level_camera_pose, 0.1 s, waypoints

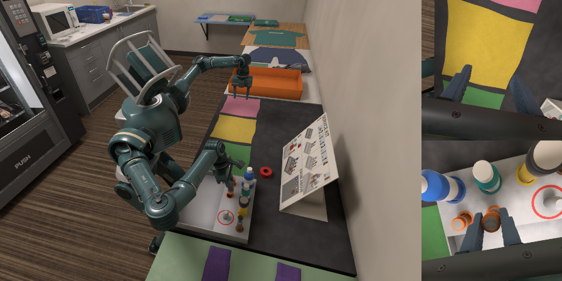R 74 756 616, 33 94 -6, -23 1 -97, 25. L 164 654 1181, -1 100 -1, 97 0 -23, 60. Base. Camera 863, -1 64 77, 100 2 0
R518689404533594494477501403025 L541664545499600499597500477060 B500500500

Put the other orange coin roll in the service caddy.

R518689404533594494477501403022
